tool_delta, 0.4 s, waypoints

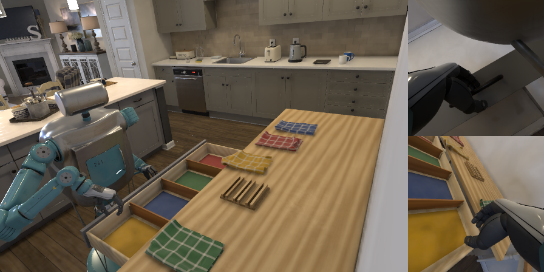R -441 675 807, 8 100 -5, 100 -8 -2, 34, tips 15 22 124, 21 71 126, 4 71 125. L -382 848 1247, 49 52 -70, -44 84 32, 36, tips 15 -22 124, 21 -72 125, 4 -72 125. Base. Camera 1616, -5 43 90, 99 11 0

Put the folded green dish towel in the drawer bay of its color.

R500501500500500500514t500491500i500509499m500509500 L500500493500500500501t500500500i500500500m500500500 B500500500
